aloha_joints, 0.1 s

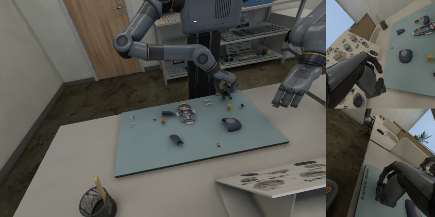R joints 39 51 -78 130 40 -44 12, 354 37 802, 0 5 -100, 19 98 5, 1, tips 17 32 108, 25 56 110, 6 44 68, -13 40 61. L joints 65 76 -84 117 67 -32 20, 559 160 876, 0 0 -100, -70 71 0, 4, tips 18 -32 108, 25 -61 109, 6 -43 74, -13 -40 67. Torso joints 639. Base. Camera 992 -180 1259, -77 -11 -63, -3 99 -14
[1.131, 1.326, -1.470, 2.048, 1.176, -0.550, 0.356, 0.04, 0.018, -0.032, 0.108, 0.025, -0.061, 0.109, 0.006, -0.043, 0.074, -0.013, -0.040, 0.067, 0.689, 0.893, -1.366, 2.265, 0.701, -0.773, 0.205, 0.01, 0.017, 0.032, 0.108, 0.025, 0.056, 0.110, 0.006, 0.044, 0.068, -0.013, 0.040, 0.061, 0.639, 0.000, 0.000, 0.000]

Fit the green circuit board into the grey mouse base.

[1.131, 1.326, -1.470, 2.048, 1.176, -0.550, 0.356, 0.04, 0.017, -0.032, 0.108, 0.026, -0.061, 0.109, 0.006, -0.043, 0.075, -0.013, -0.041, 0.067, 0.765, 1.070, -1.347, 2.308, 0.947, -0.681, 0.022, 0.00, 0.018, 0.038, 0.105, 0.025, 0.050, 0.107, 0.006, 0.044, 0.065, -0.013, 0.041, 0.058, 0.639, 0.000, 0.000, 0.000]
